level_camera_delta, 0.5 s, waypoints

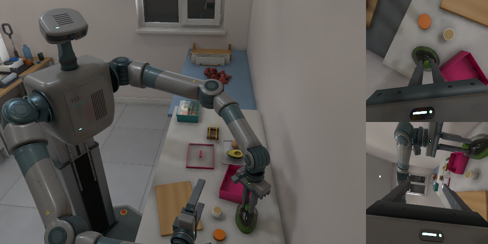R 50 759 673, 34 0 94, 0 100 0, 110. L 244 902 734, -1 100 0, -58 -1 81, 24. Base. Camera 989, -1 56 83, 100 2 0

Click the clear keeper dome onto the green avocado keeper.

R499500500500500500500 L500500500500501500494 B499500500
